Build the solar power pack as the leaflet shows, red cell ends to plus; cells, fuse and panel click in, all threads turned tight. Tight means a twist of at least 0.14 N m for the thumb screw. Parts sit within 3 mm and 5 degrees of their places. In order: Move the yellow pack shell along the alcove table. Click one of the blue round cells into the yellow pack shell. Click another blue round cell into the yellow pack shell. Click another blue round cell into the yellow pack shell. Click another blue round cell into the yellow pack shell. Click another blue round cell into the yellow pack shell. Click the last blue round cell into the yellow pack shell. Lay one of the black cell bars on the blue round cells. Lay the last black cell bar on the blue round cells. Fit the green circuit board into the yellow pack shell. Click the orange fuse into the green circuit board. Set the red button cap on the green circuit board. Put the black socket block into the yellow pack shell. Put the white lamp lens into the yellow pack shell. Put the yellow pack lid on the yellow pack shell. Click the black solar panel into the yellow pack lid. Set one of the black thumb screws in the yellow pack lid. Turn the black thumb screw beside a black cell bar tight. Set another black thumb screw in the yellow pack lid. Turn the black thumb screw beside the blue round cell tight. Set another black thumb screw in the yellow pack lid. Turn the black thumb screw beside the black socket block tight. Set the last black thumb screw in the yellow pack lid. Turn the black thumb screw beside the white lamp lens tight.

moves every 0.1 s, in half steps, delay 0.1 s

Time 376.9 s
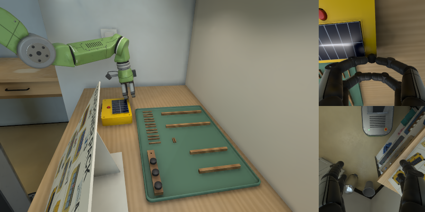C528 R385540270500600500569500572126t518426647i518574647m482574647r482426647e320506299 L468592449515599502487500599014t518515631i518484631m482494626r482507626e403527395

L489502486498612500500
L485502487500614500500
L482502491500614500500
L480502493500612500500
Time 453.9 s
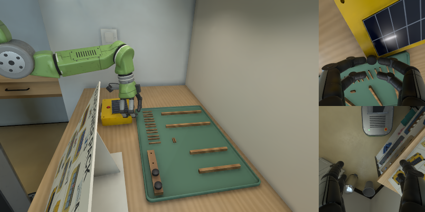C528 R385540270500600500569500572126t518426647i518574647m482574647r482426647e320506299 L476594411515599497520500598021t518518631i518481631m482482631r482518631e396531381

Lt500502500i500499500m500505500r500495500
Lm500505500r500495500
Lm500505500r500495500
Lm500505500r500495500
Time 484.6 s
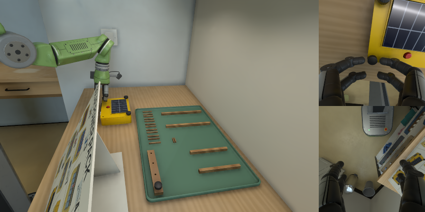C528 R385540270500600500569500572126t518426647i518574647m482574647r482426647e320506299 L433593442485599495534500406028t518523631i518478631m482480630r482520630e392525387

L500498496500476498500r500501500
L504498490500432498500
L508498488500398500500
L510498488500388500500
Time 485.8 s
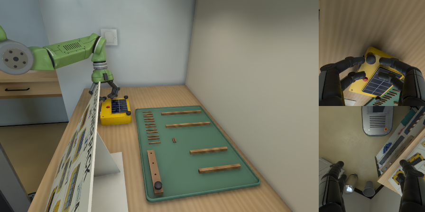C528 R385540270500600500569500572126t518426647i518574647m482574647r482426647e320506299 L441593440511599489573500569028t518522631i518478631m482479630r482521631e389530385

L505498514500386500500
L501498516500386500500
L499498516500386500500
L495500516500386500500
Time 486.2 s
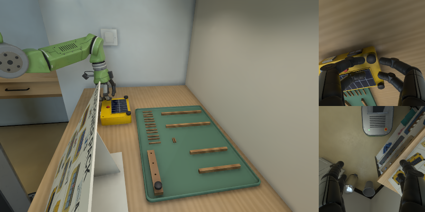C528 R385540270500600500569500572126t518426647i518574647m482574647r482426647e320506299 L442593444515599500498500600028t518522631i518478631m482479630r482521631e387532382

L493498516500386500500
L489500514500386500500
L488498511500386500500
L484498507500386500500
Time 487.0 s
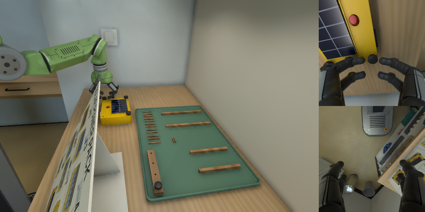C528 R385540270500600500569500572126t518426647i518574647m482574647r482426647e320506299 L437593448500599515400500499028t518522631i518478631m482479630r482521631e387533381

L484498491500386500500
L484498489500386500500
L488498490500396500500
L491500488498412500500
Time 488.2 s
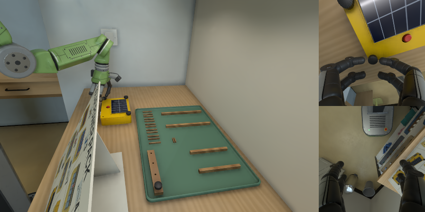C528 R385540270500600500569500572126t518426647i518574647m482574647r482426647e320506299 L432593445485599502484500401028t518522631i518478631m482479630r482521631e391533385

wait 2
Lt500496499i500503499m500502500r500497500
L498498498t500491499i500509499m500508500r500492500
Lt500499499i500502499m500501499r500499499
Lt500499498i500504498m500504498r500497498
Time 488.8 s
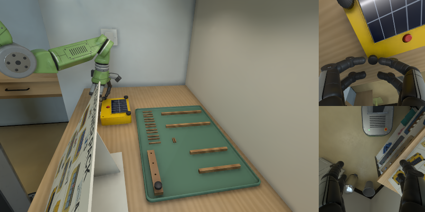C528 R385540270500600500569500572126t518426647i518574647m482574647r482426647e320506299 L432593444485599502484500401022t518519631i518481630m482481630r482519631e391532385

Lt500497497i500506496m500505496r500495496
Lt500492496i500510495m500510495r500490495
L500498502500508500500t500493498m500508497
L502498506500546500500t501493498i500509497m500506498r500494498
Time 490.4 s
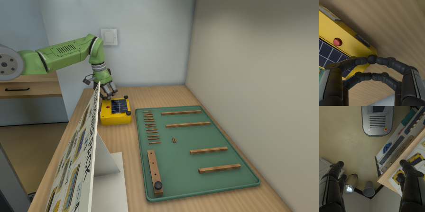C528 R385540270500600500569500572126t518426647i518574647m482574647r482426647e320506299 L440592447510599512421501562015t519515630i518484630m482494626r482507626e386532379

L503502486500612500500
L499502486500612500500
L497502484500612498500
L493502486500612500500
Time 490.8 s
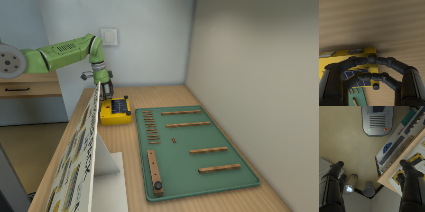C528 R385540270500600500569500572126t518426647i518574647m482574647r482426647e320506299 L441593443516599500502500600015t519515630i518484630m482494626r482507626e387532381

L491502488500614500500
L486502489500612500500
L484502491500612500500
L484502493500612500500i501513494
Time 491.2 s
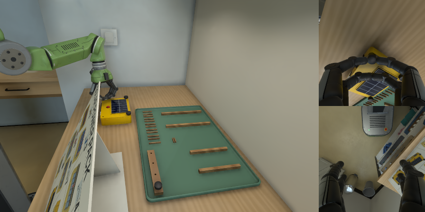C528 R385540270500600500569500572126t518426647i518574647m482574647r482426647e320506299 L440593440512599490568500573015t519515630i518484630m482494626r482507626e389530385

L482502497500614500500i501512494
L482502501498614500500i501512494
L482502503500614500500i501512494
L484502507500612500500i501512494
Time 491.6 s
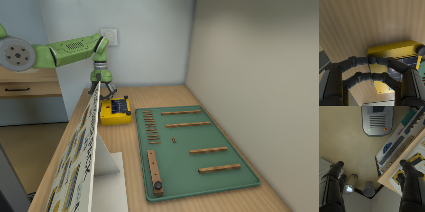C528 R385540270500600500569500572126t518426647i518574647m482574647r482426647e320506299 L437593439501599485600499500015t519515630i518484630m482494626r482507626e391528387

L486502509500610502500i501513494
L488502509500598502500i502512495
L490502510500582500500i502512495
L494502508500560500500i502513494
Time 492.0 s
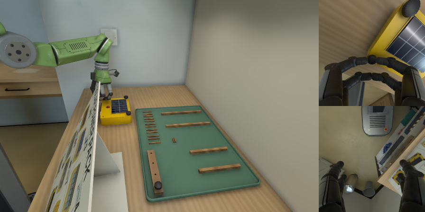C528 R385540270500600500569500572126t518426647i518574647m482574647r482426647e320506299 L433593441488599490563500422015t519515630i518484630m482494626r482507626e392526387

L496502506500540502500i502512494
L496502504500520502500i502512494
Li502512494
Li502512494
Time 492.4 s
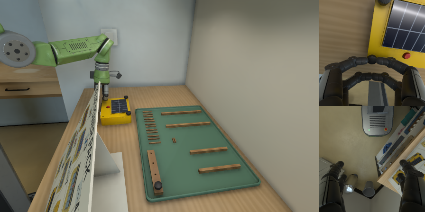C528 R385540270500600500569500572126t518426647i518574647m482574647r482426647e320506299 L433593442486599495535500406015t519515630i518484630m482494626r482507626e392525387

L498502500i502512494
Lt500494496i502509496
Lt500498499i501503499m500501500r500499500
Lt500501500i500499500m500499500r500501500
Lt500501500
Lt500502500i500498500m500498500r500502500
Lt500503500i500497500m500497500r500503500
Lt500506500i500494500m500492501r500508501
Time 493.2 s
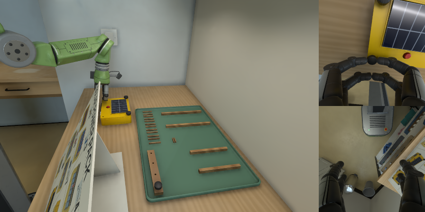C528 R385540270500600500569500572126t518426647i518574647m482574647r482426647e320506299 L433593442485599495535500406019t519518630i518483630m482492627r482508626e392525387

Li500494500m500489502r500510502
Lt500502500i500497500m500490503r500510503
Li500500501m500493503r500507503
hold
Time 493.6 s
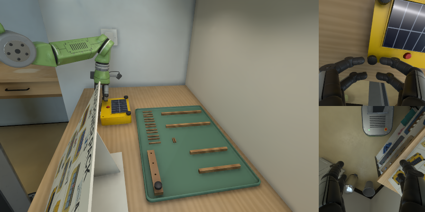C528 R385540270500600500569500572126t518426647i518574647m482574647r482426647e320506299 L433593442485599495535500406029t519522630i518477630m482482629r482518629e392525387

Lm500498501
L498498498500492500500r500501501
L502498494500454500500
L506498490500412498500
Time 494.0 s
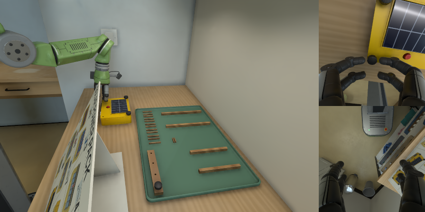C528 R385540270500600500569500572126t518426647i518574647m482574647r482426647e320506299 L433593442485599494537500407028t519522630i518478631m482479630r482521630e392525387

L508498488500392498500
L510498488500388500500
L512498493498386500500
L514500497498386500500
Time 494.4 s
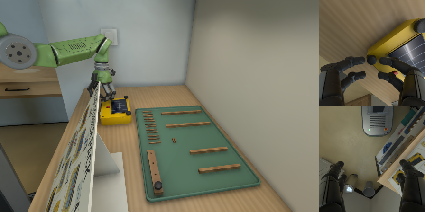C528 R385540270500600500569500572126t518426647i518574647m482574647r482426647e320506299 L435593439493599486589500454028t519522630i518478631m482479630r482521631e392527387

L516500499500386500500
L514498501500388500500
L514498507500388500500
L512498508500388500500
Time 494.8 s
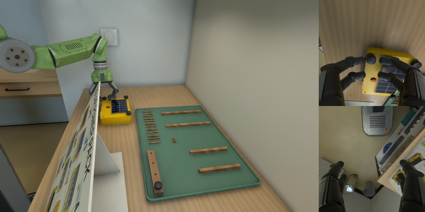C528 R385540270500600500569500572126t518426647i518574647m482574647r482426647e320506299 L439593439506599485594500535028t519522630i518478631m482479630r482521631e390529386

L510498510500386500500
L505500512500386500500
L503500516500386500500
L501500516500386500500
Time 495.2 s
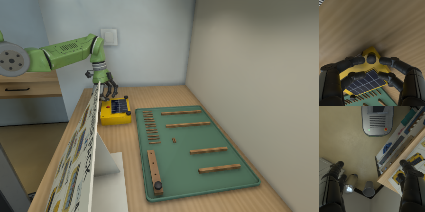C528 R385540270500600500569500572126t518426647i518574647m482574647r482426647e320506299 L442593442514599494538500592028t519522630i518478631m482479630r482521631e388531383

L497498516500386500500
L493498516500388500500
L489500514500388500500
L488500511500386500500
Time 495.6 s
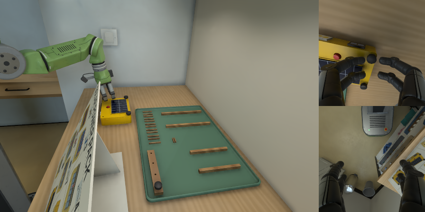C528 R385540270500600500569500572126t518426647i518574647m482574647r482426647e320506299 L441593446513599508449500586028t519522630i518478631m482479630r482521631e386532380

L486498509500386500500
L484498507500386500500
L484498503500386500500
L482500501500386500500
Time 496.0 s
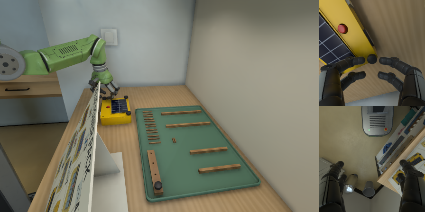C528 R385540270500600500569500572126t518426647i518574647m482574647r482426647e320506299 L438593448503599515402500519028t519522630i518478631m482479630r482521631e386533380

L482500497500388500500
L482500493500388500500
L486498491500386500500
L487498487500390500500
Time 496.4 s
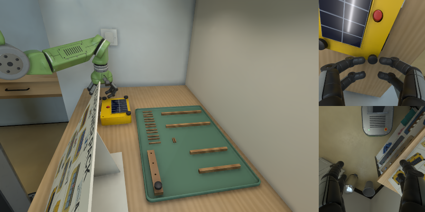C528 R385540270500600500569500572126t518426647i518574647m482574647r482426647e320506299 L434593447491599513419500441028t519522630i518478631m482479630r482521631e388533382

L491498488500404500500
L492500490500422500500
L494498492498444500500
L496498494498464500500
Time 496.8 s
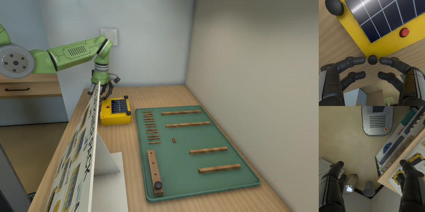C528 R385540270500600500569500572126t518426647i518574647m482574647r482426647e320506299 L433593445486599506467500406028t519522630i518478631m482479630r482521631e390532384

L498498498500482500500
hold
hold
Lt499497500i500503500m500502500r500497500
Lt499491500i500509500m500508500r500492500
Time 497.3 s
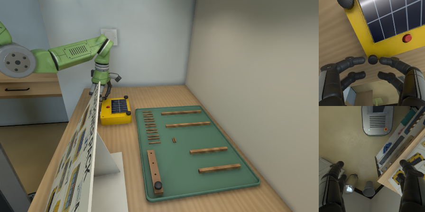C528 R385540270500600500569500572126t518426647i518574647m482574647r482426647e320506299 L432593445485599502484500401028t519522630i518478631m482479630r482521631e391532385

Lt500499500i500502499m500501500r500499499
Lt500498498i500504497m500504498r500496497
Lt500496497i500506495m500506496r500494496
L498500500t500494496i500509495m500509495r500491495
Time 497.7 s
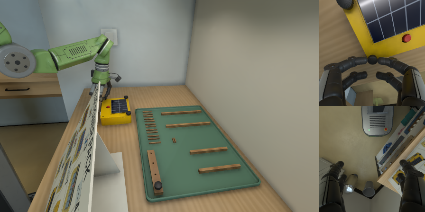C528 R385540270500600500569500572126t518426647i518574647m482574647r482426647e320506299 L433593444485599503483500401019t518519631i518483631m482483630r482517630e391532385

L498500500500508500500r500493497
L500498504500546500500t500492497i500509497m500506498r500494498
L502498510500588500500m500504500r500496500
L506498510500608500500t500492497i500510496m500503500r500497500
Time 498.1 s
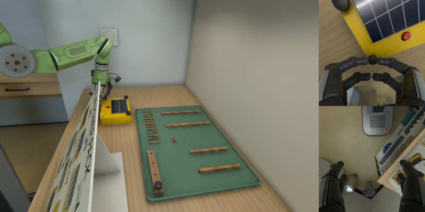C528 R385540270500600500569500572126t518426647i518574647m482574647r482426647e320506299 L433593445485599505470500405016t518517629i518485628m482491625r482508625e391532385

L508500510500612500500t500492497i500511496m500502500r500497500
L510500508500612500500
L510500506500612500500
L512502502500612500500
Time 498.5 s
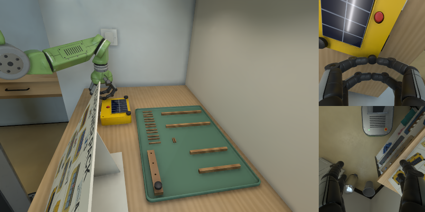C528 R385540270500600500569500572126t518426647i518574647m482574647r482426647e320506299 L435593447493599514410500455015t518516630i518485630m482493626r482506626e388533382

L512502500500614498500
L512502497500614498500
L510502494500612500500
L508502492500612500500i500512494m500502499
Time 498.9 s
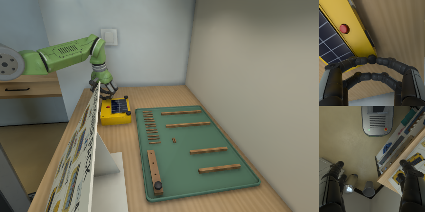C528 R385540270500600500569500572126t518426647i518574647m482574647r482426647e320506299 L438593448504599515403500526015t518515630i518484630m482493626r482506626e386532379

L506502490500612500500
L504502488502612498500
L501502486500612498500
L499502486500614500500
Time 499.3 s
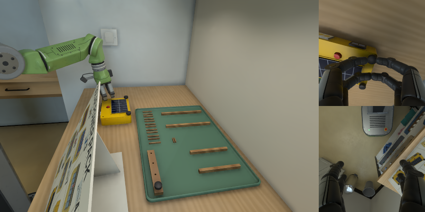C528 R385540270500600500569500572126t518426647i518574647m482574647r482426647e320506299 L441593445514599507453500588015t518515630i518484630m482493626r482506626e386532380

L495502486500614500500
L493502488500612500500
L488502490500612500500e511498518
L486502489500612500500e511498518
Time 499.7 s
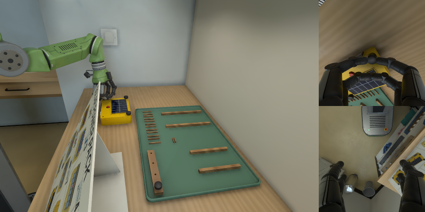C528 R385540270500600500569500572126t518426647i518574647m482574647r482426647e320506299 L441593441514599493543500590015t518515630i518484630m482493626r482506626e388531383

L484502493500612500500e513496517
L484502495498614500500
L482502497500614500500
L482502501500612500500
